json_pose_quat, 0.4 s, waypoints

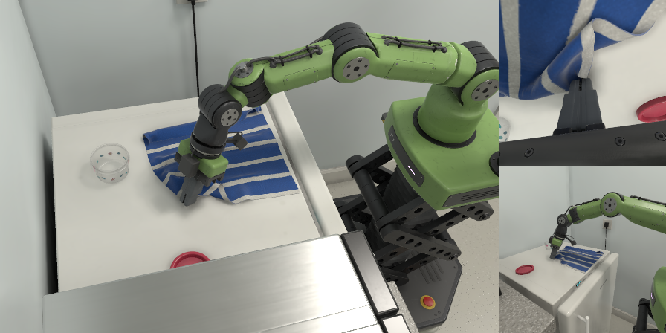R 650 60 19, 33 20 -92, -52 85 0, 2. Camera 744 668 882, -22 -59 -78, -96 26 7
{"arm": {"position": [0.650, 0.060, 0.019], "rotation": [0.187, -0.267, 0.944, 0.051], "gripper": 0.002}}

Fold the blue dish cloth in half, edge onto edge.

{"arm": {"position": [0.678, 0.065, 0.037], "rotation": [0.254, -0.138, 0.957, 0.032], "gripper": 0.000}}
